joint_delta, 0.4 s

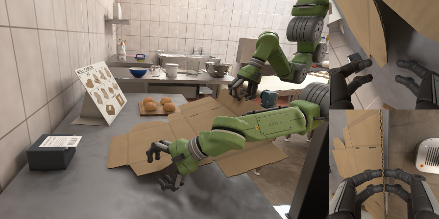R joints -27 -54 96 79 124 130 -24, 420 -66 170, 34 1 -94, -94 -1 -34, 0, tips 18 -8 130, 18 6 131, -18 6 131, -18 -8 131. L joints 11 37 14 34 57 -64 -58, 781 202 28, 61 -41 -67, -39 58 -71, 48, tips 19 32 131, 18 -32 131, -18 -32 131, -18 32 131. Torso joints 707. Base. Camera 846 730 404, -14 -93 -33, -99 13 5

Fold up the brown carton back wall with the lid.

R499503499501497503498500t500507496i500488492m500487492r500515491 L456495498500469540525499t500500500i500500500m500500500r500500500 B500500500
